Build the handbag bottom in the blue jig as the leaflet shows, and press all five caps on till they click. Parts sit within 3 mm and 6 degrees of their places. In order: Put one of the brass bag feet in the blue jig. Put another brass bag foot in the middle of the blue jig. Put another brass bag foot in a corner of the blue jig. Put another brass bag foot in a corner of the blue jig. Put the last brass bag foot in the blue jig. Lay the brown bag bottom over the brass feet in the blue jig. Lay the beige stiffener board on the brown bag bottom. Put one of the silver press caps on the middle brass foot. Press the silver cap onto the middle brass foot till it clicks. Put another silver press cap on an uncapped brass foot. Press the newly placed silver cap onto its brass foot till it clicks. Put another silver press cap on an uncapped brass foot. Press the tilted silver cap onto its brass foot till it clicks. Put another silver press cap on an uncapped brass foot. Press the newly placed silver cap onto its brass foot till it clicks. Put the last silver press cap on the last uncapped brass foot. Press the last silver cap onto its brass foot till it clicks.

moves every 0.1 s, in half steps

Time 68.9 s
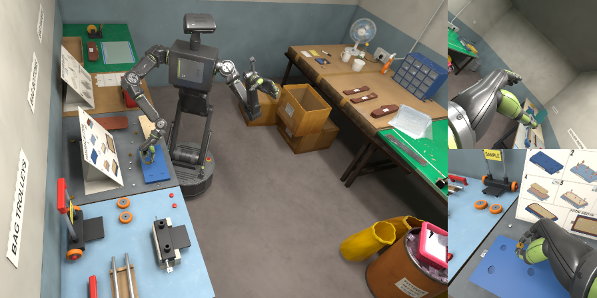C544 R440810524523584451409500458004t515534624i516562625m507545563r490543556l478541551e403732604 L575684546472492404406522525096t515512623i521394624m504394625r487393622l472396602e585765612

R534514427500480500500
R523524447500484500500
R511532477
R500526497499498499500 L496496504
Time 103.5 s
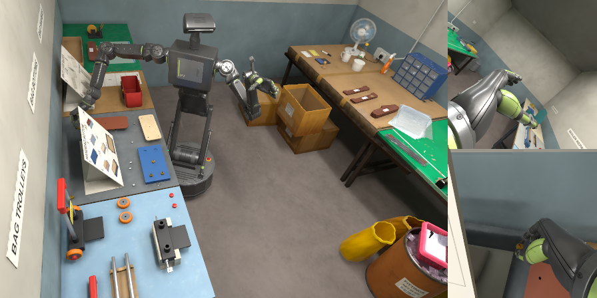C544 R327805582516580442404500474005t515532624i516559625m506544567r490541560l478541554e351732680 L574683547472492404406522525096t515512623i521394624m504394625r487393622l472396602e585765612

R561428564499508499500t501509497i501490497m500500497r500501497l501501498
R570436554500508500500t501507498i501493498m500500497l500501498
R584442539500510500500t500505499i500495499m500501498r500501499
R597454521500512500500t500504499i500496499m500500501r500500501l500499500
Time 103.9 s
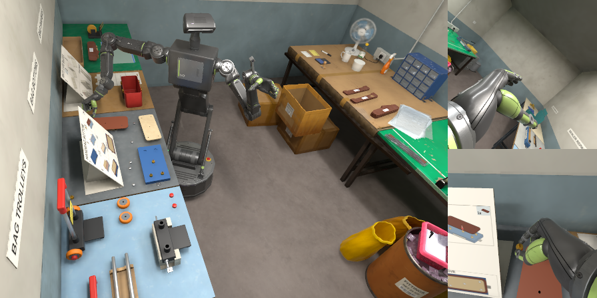C544 R343792592511580441402500481006t515531624i516560626m506544564r490542557l478542552e352723693 L574683547472492404406522525096t515512623i521394624m504394625r487393622l472396602e585765612

R603468499500510500500t500503499i500497499m500500503r500500502l501499502
R606482480499510499500m500499504r500499503l501499503
R605494465499510499500t500503499i500497499m500500504r500499503l501499503
R602502460500508500500r500499503
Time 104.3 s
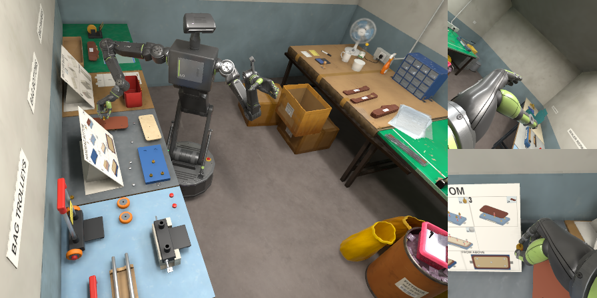C544 R366790587507579439401500489006t515531624i515560626m506544569r490541561l479540555e351729684 L574684547472492404406522525096t515512623i521394624m504394625r487393622l472396602e585765612

R601508458500508500500t501507498i501494498r500500501
R601512458500508500500t501509498i501492498m500500498r500501499l500500499e518560389
R601518461500506500500t501510498i501491497m500500497r500500497l500500498
R598522461500504500500t501513497i502488496r500500497
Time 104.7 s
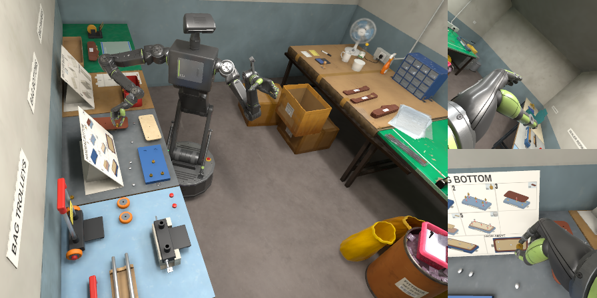C544 R387793578504579439400500494005t515532624i516560626m506544567r490541560l479540554e355742661 L574684546472492404406522525096t515512623i521394624m504394625r487393622l472396602e585765612

R595530464t501511497i502489496m500500497r500501497l501501498
R594534466t501508498i501492498m500500497r500501498l501501498e556542404
R594538466t501506498i501494498e560530405
R593540464t501504499i501495499m500501500e568526410
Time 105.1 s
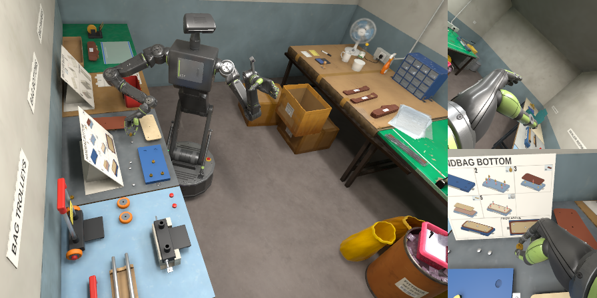C544 R408801569503579439400500494006t515531624i516560626m506544564r490542558l479541552e366752640 L575684547472492404406522525096t515512623i521394624m504394625r487393622l472396602e585765612

R593544467t500503499i500496499m500500502r500500501l500500501e573516412
R584546470i500497499m500500503r500500503l500499502e573500418
R570548473t500503499m500499504r500499503l500499503e571492429
R548548482t500502499m500499504r500499503l500499503e557490447
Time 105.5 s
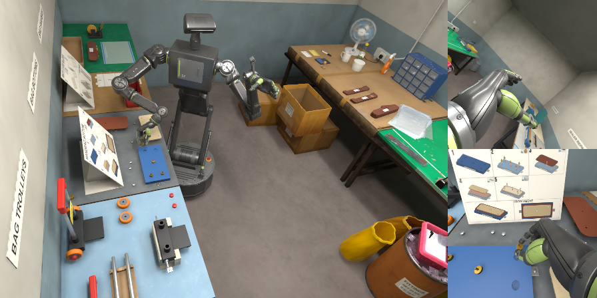C544 R425812562503579439400500494006t515531624i515560626m507544568r490541560l479540555e382753622 L575684546472492404406522525096t515512623i521394624m504394625r487393622l472396602e585765612

R524544492t501505499i501495499e536492468
R506530500t501509498i502492498m500501500e518494484
R497512503t501514496i502487496m500500498r499501498l500501498
Rm500500497l501501498
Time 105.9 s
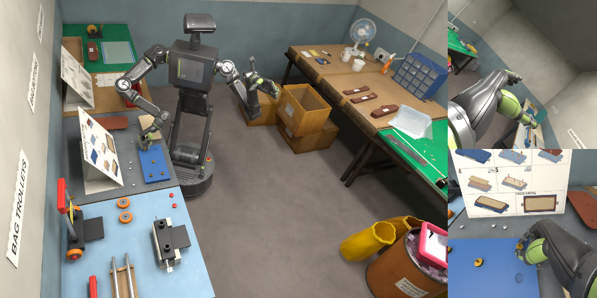C544 R427818561503579439400500494005t515532624i516560626m507544568r490541561l478540555e387752617 L575684547472492404406522525096t515512623i521394624m504394625r487393622l472396602e585765612

Rt501510497i501489496m500500497r500500497l501501498
Rt501508498i501491497m500500497r500501497l500501498
Rt501506499i501493498
Rm500501498
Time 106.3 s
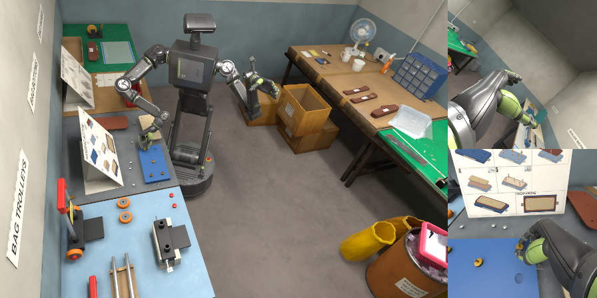C544 R427818561504580439400500494006t515531624i516559626m507544565r490542557l478541553e387752617 L575684547472492404406522525096t515512623i521394624m504394625r487393622l472396602e585765612

Ri501494498m500501499
Rt501505499i501495499m500500501r500500501
Rt500504499i500496499m500499502r500499502l501499501
Rt500503499i500497499m500499503r500499503l501499502
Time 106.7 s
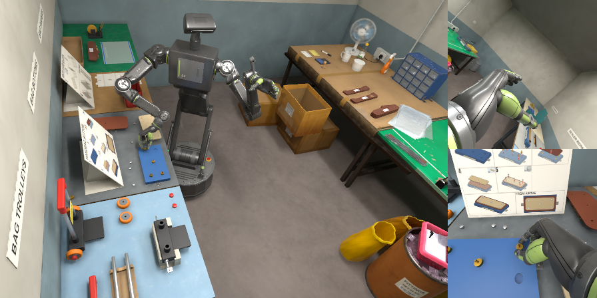C544 R427818561504580439400500494006t515531624i515560626m507544566r490542559l478541553e387752617 L575684547472492404406522525096t515512623i521394624m504394625r487393622l472396602e585765612

R497498503i500497499m500500503r500499503l501499503
R496498501t500502499m500500504r500499503
Rl500499502
Rt500506499i501495499l500500501
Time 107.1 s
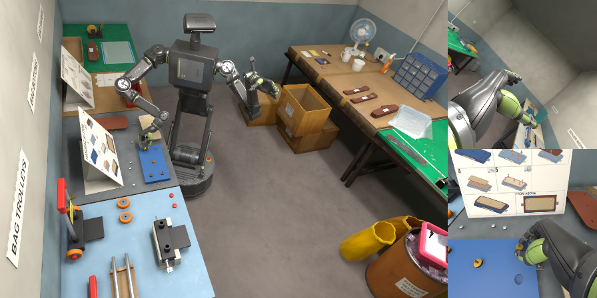C544 R426818561504580440400500494007t515530624i515560626m507544570r490541562l479540556e387752618 L575684547472492404406522525096t515512623i521394624m504394625r487393622l472396602e585765612

Rt501510498i502491498m500500499r500501499l500500499
R499500501t501514496i502487496m500500497r500500497l501501498
R499508501t501510497i502489496
R499514501t501507498i501492497m500500497r500501497l501501498e508500494
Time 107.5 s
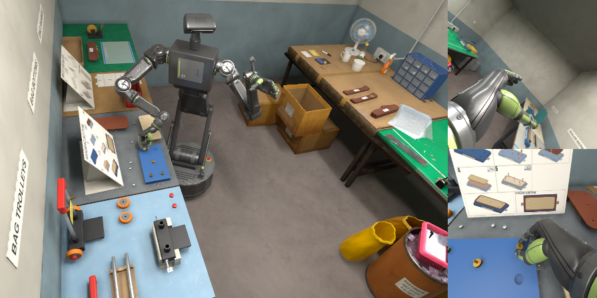C544 R426819561503580439400500494005t515531624i516559626m507544567r490541560l479540554e387752618 L575684547472492404406522525096t515512623i521394624m504394625r487393622l472396602e585765612

R499514501t501505499i501494498m500500497l500501498e510492490
R500510500t500504499i500496499m500501499l500500499e508492491
R499506501t500505499r500500501l500500501e506496494
Rt500505499m499500502l500499501
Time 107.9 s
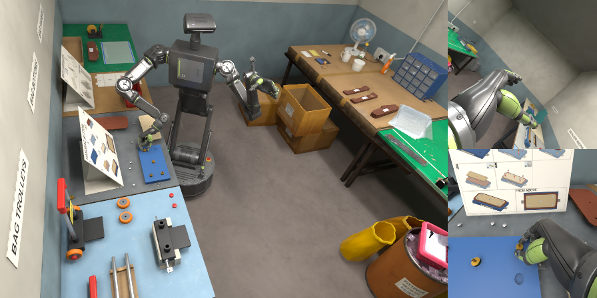C544 R426821561504579439400500494006t515531624i516560626m507544566r490542559l479541553e389751616 L575684547472492404406522525096t515512623i521394624m504394625r487393622l472396602e585765612

R497500503501500499500t500504499i500496499r500500502l500499502
Rt499503499i500497499m500499503r500500502
Rr500499502l501500502
Rt499502499i500498499m500500503r500499502
Rt500505499i501496499l500500502
Rt500506499l500500501
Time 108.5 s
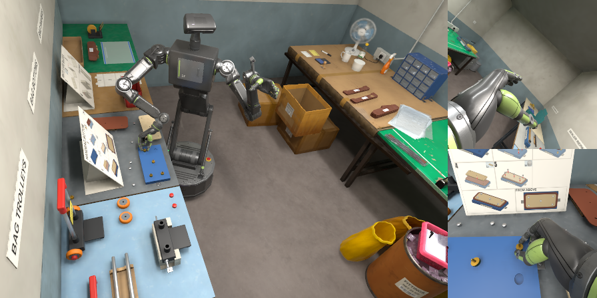C544 R426821561504580440400501494006t516530624i516560625m506544570r490541562l479540556e388751616 L575684547472492404406522525096t515512623i521394624m504394625r487393622l472396602e585765612

Rt500505499m500500499l500500499
R499498501t500501500i500499500m500500499l500500499
Rt500498500i500501500e507492493
Rt500496500i499503500
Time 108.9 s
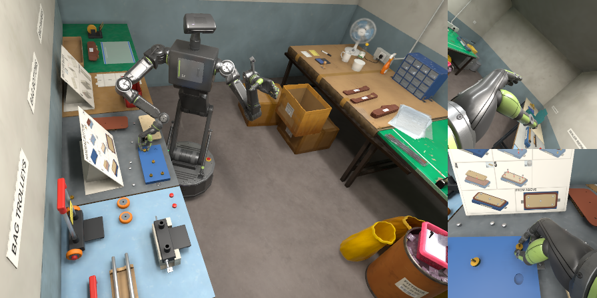C544 R426821561504580440400501494007t516530624i516560626m506544569r490541562l478540556e389750616 L575684547472492404406522525096t515512623i521394624m504394625r487393622l472396602e585765612

Rt500494500i499505500
Rt499493500i499509500m500500502r500500502l501500502
Ri499510500m500499503l500500502
Ri499509499m500499503
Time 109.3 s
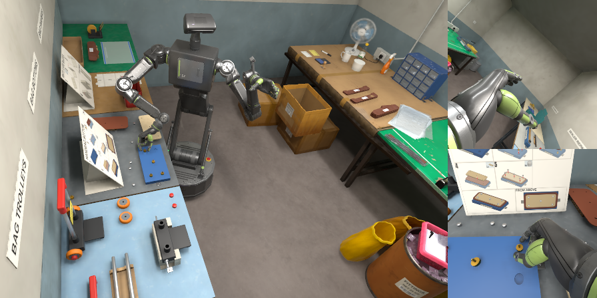C544 R426821561504580440400500494017t515524624i515567626m506543571r490541563l479540557e389750615 L575684547472492404406522525096t515512623i521394624m504394625r487393622l472396602e585765612

Ri499506499m500500502r500500502l500500502
Rm500501502
Rt500505500i501498500l501499502
Rt500510498i501491499m500500499r500500499l501500499
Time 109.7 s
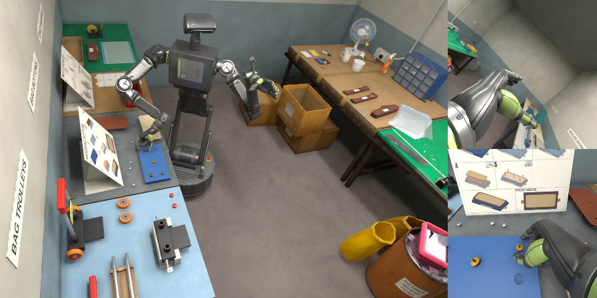C544 R426821561504580440400501494020t515523624i515573625m506544573r490541565l479540559e389750615 L575684547472492404406522525096t515512623i521394624m504394625r487393622l472396602e585765612

Rt501515497i502485498m500500497r500500497l500500497
Rt501513497l501500497
Rt499493501i499504501m500500502r500500502l500500502
Rt499490502i499508502m500500502r500500502l500500502e504494496
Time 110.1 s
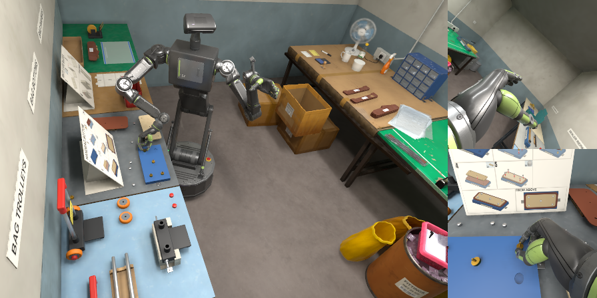C544 R427821561504580440400501494005t516533623i516562624m507543571r491540563l479539557e389750615 L575684547472492404406522525096t515512623i521394624m504394625r487393622l472396602e585765612

Rt499488502i499509502m500500502l500500502
Rt500495501i500503501m500500501r500500501l500500501
R499494504t500499500
R497476511i500499500e496482496
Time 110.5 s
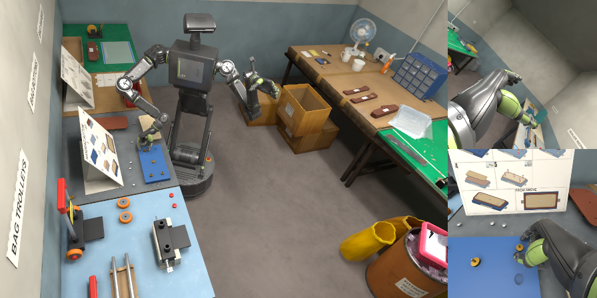C544 R426821561504580440400501494019t515523625i515570626m507543574r491540566l479539559e389749615 L575684546472492404406522525096t515512623i521394624m504394625r487393622l472396602e585765612

R492458517500502500500t500502500e490462493
R478448523500514500500e486454495
R461444526501524499500e487448496
R441444529504530499500e475446506
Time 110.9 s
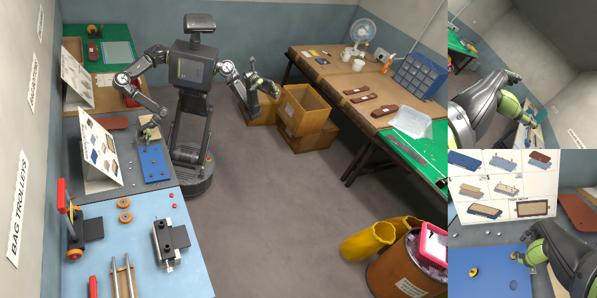C544 R422811566499580440400501503017t515525625i515569626m507543574r491540566l479539560e386739614 L575684547472492404406522525096t515512623i521394624m504394625r487393622l472396602e585765612

R427444533504534499500e461456521
R423448531504538499500
R424454530504538499500e465462525
R426458528506536500500e469456523
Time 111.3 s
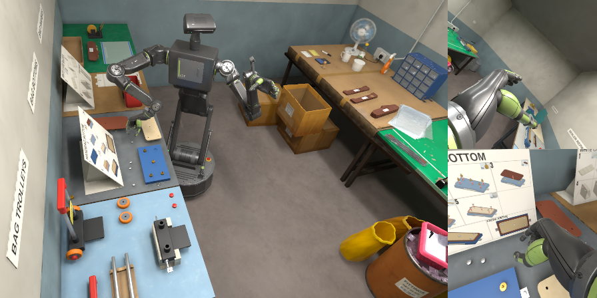C544 R405800572484582445405502530016t515525625i515569626m507543574r491540566l479539560e377730619 L575684547472492404406522526096t515512623i521394624m504394625r487393622l472396602e585765612

R427456527506536500500e469462526
R431460525504536499500e475462526
R437462525503532500500e476460525
R449468521503526500500
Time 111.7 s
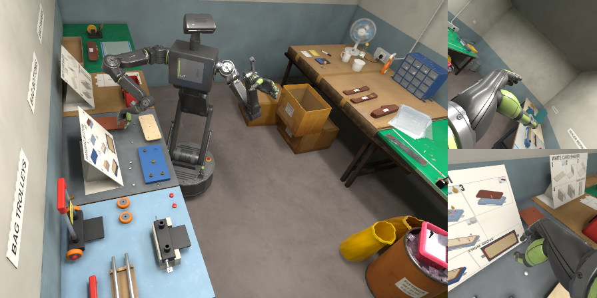C544 R390792578472584453415501553016t515525625i515569626m507543574r491540566l479539560e371721625 L575684546472492404406522526096t515512623i521394624m504394625r487393622l472396602e585765612

R462478513503518500500
R480490509
R494494503500502500500
hold
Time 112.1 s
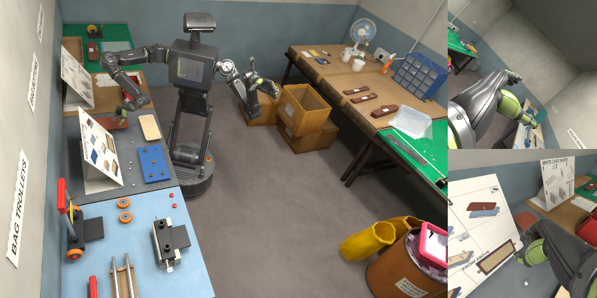C544 R385789580469585457420501560016t515525625i515569626m507543574r491540566l479539560e369720628 L575684547472492404406522525096t515512623i521394624m504394625r487393622l472396602e585765613

hold
R500498503
hold
B501501499
B504504498
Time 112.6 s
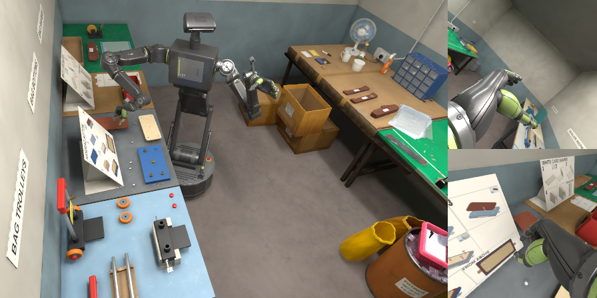C544 R385789580468584457420501560016t515525625i515569626m507543574r491540566l479539560e369720628 L575683546472492404406522526096t515512623i521394624m504394625r487393622l472396602e585765612

B508508496
B512512494
B516516491
B521520489
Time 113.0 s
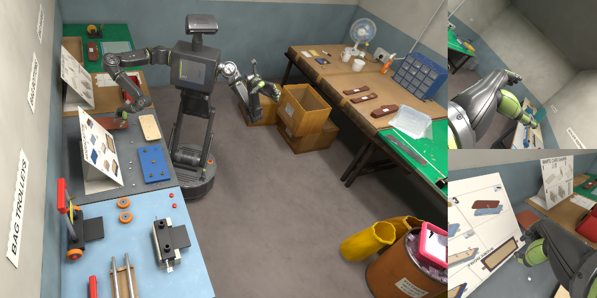C544 R387789576468584457421501562016t515525625i515569626m507543574r491540566l479539560e372720624 L576683538470492405406522528096t515512623i521394624m504394625r487393622l472396602e588765605

B525523487
B528527485
B531530483
B535533482
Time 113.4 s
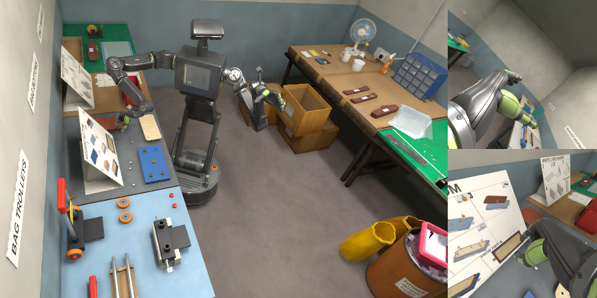C544 R392789566466584459424501566016t515525625i515569626m507543574r491540566l479539560e379720616 L579683519466492406408522532096t515512623i521394624m504394625r487393622l472396602e594765587

B538536480
B541539478
B543542477
B546544476
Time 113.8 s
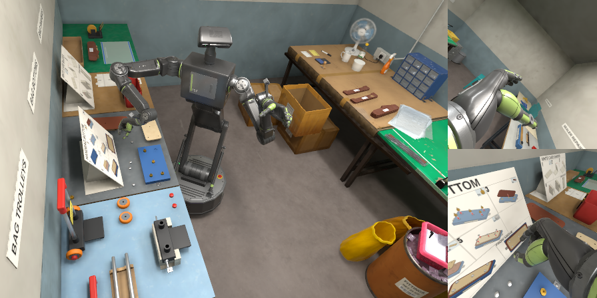C544 R399789551463585461429501570016t515525625i515569626m507543574r491540566l479539560e389720603 L582684492459492409410522538096t515512623i521394624m504394625r487393622l472396602e601765560

B548546475
B550547473
B551548473
B552549472
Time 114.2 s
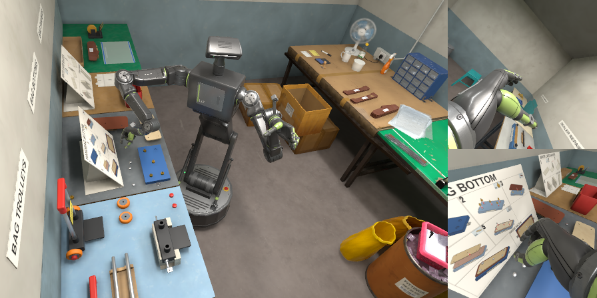C544 R406789533460584465435501576016t515525625i515569626m507543574r491540566l479539560e399720586 L584684459452492413414522545096t515512623i521394624m504394625r487393622l472396602e607765526

B553550472
B554551472
B554551472
B554550471
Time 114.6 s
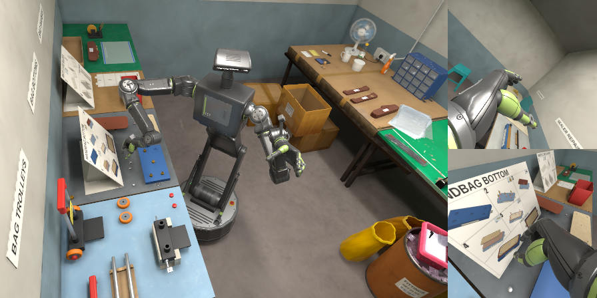C544 R411789514457584468442501581016t515525625i515569626m507543574r491540566l479539560e409720567 L582684425445492417418522553096t515512623i521394624m504394625r487393622l472396602e612765489

B553549472
B552549473
B550548473
B549546474
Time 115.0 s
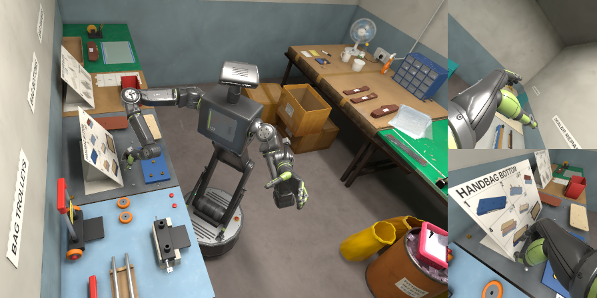C544 R415789495454584472449501586016t515525625i515569626m507543574r491540566l479539560e417720547 L578684392438492422423522559096t515512623i521394624m504394625r487393622l472396602e612765453

B547545475
B545543477
B542540478
B539537479
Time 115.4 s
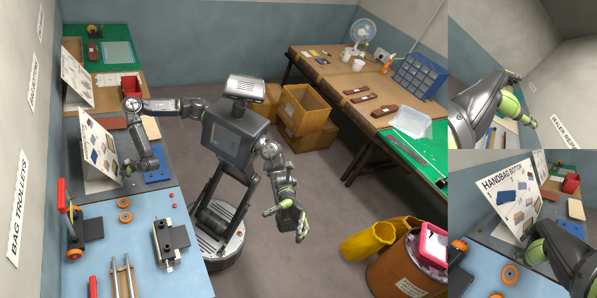C544 R417789478452584475455501589016t515525625i515569626m507543574r491540566l479539560e423720530 L572684363433492426427522565096t515512623i521394624m504394625r487393622l472396602e611765422

B536535480
B533532482
B530528484
B526525486
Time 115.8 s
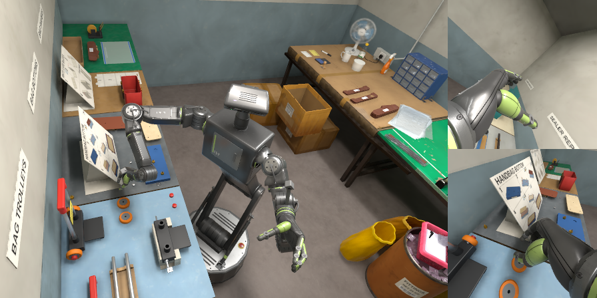C544 R417789466451584478460501592016t515525625i515569626m507543574r491540566l479539560e426720517 L566684344429492430430522568096t515512623i521394624m504394625r487393622l472396602e608765399

B522522488
B518518491
B514513493
B510509495
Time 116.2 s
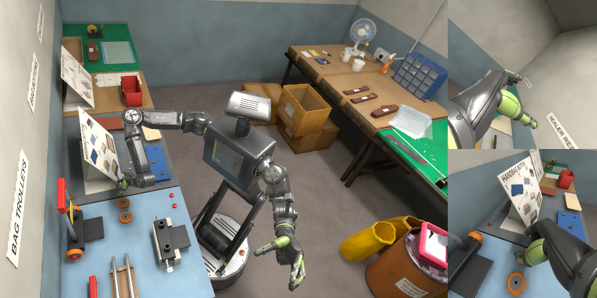C544 R417789459451584479462501593016t515525625i515569626m507543574r491540566l479539560e427720510 L563684333427492432432522570096t515512623i521394624m504394625r487393622l472396602e606765385

B506506496
hold
hold
hold
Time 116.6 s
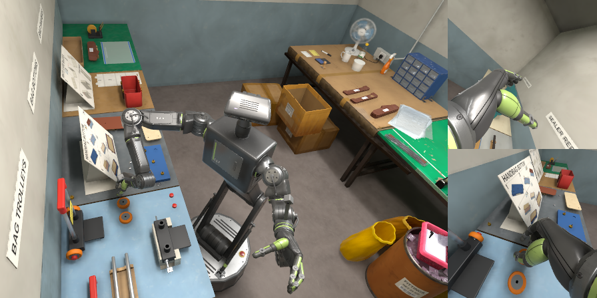C544 R417789459451584479463501593016t515525625i515569626m507543574r491540566l479539560e428720508 L562683332427492432433522570096t515512623i521394624m504394625r487393622l472396602e605765383

hold
hold
R486514495
R469530489
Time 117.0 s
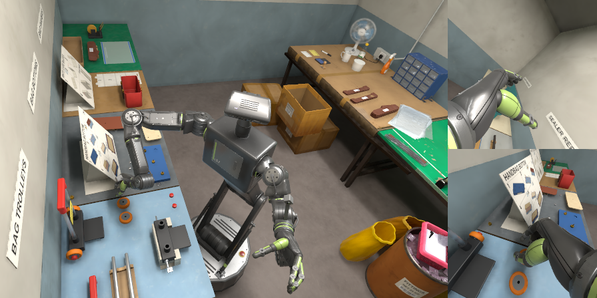C544 R415791458451584479463501593016t515525625i515569626m507543574r491540566l479539560e428720508 L562684332427492432433522570096t515512623i521394624m504394625r487393622l472396602e605765383

R450548488
R436560489
R428564500500498500500
R421562513
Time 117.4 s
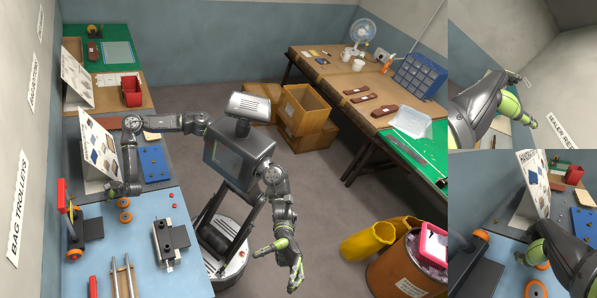C544 R400804456451585480462500593016t515525625i515569626m507543574r491540566l479539560e428726506 L562684332427492432433522571096t515512623i521394624m504394625r487393622l472396602e605765383

R416558530
R416552541
R417546548
R415540551
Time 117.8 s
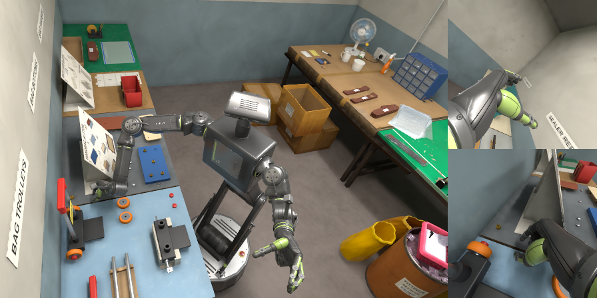C544 R382816465451585479462501593016t515525625i515569626m507543574r491540566l479539560e428732510 L562684332427492432433522571096t515512623i521394624m504394625r487393622l472396602e605765383

R409524546
R406506534
R417478514500498500500
R435460498
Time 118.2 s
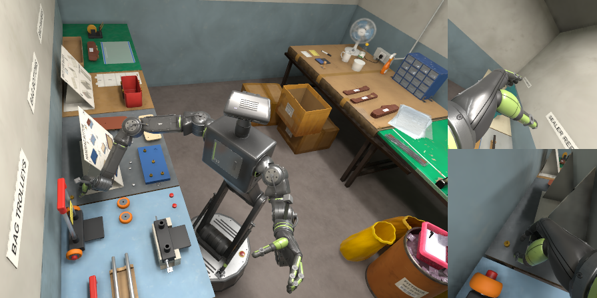C544 R363815470451585479461500592016t515525625i515569626m507543574r491540566l479539560e428734511 L562684332427492432433522570096t515512623i521394624m504394625r487393622l472396602e605765383

R467480496499498501500
R497514503
R506518506
hold
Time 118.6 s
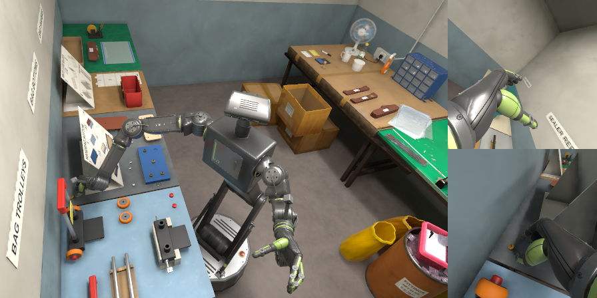C544 R361816470451584478461501592016t515525625i515569626m507543574r491540566l479539560e428735510 L562684332427492432433522570096t515512623i521394624m504394625r487393622l472396602e605765383

hold
R504498501
hold
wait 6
R490510499
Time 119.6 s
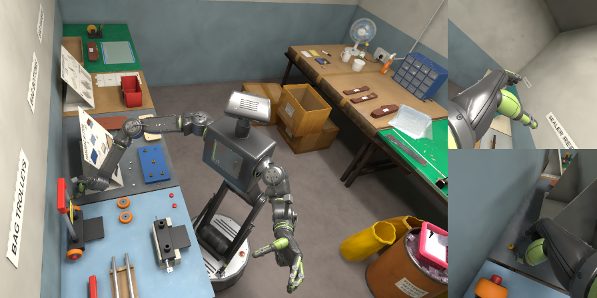C544 R361816470451584478461501592016t515525625i515569626m507543574r491540566l479539560e428735510 L562684332427492432433522570096t515512623i521394624m504394625r487393622l472396602e605765383

R479524496
R473530493
R474530495
R482528496
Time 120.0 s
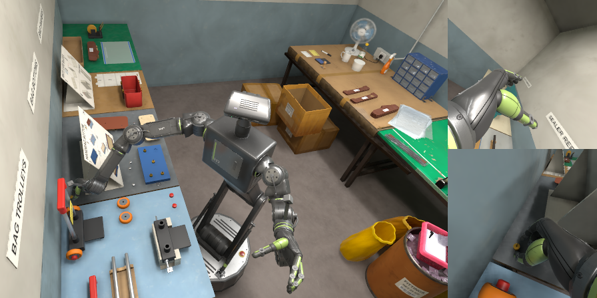C544 R355823469451584478461501592016t515525625i515569626m507543574r491540566l479539560e430741504 L562684332427492432433522571096t515512623i521394624m504394625r487393622l472396602e605765383

R489522497500500500500
R496510499
hold
hold
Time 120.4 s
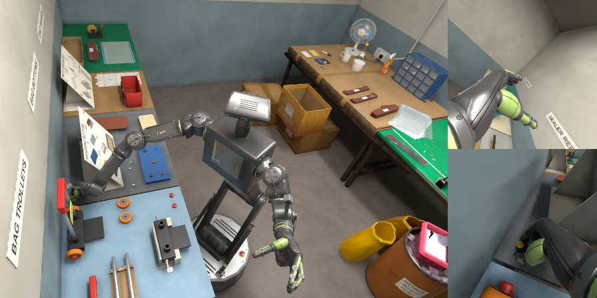C544 R354826468451585478461501592016t515525625i515569626m507543574r491540566l479539560e432745501 L562684332427492432433522570096t515512623i521394624m504394625r487393622l472396602e605765383

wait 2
Rt500505500i500495500
hold
Rt500505500i500494500
Rt500505500i500495500
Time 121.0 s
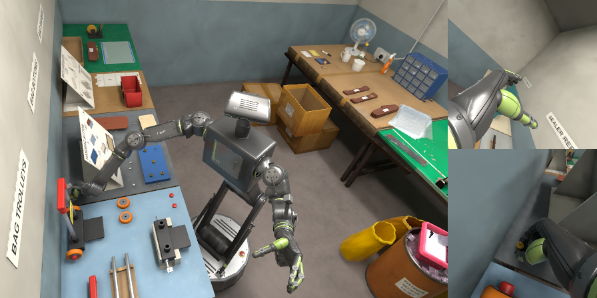C544 R354826468451585479461501592009t516530625i516565626m507543574r491540566l479539560e432745501 L562684332427492432433522570096t515512623i521394624m504394625r487393622l472396602e605765383

Rt500504499i500495499
Rt499502500i500497500
Rt500505498i501494498
Rt501510497i502489497m500500497r500500497l500500497
